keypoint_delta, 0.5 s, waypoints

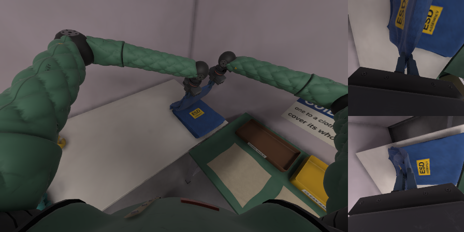R 249 478 694, -18 95 26, 54 32 -78, 7. L 85 478 581, -18 95 26, 54 32 -78, 7. Base. Head 0 49. Camera 723, 0 76 65, 100 0 0

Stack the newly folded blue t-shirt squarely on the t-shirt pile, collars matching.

R580579385474470539466478550 L580579384466477551474470539
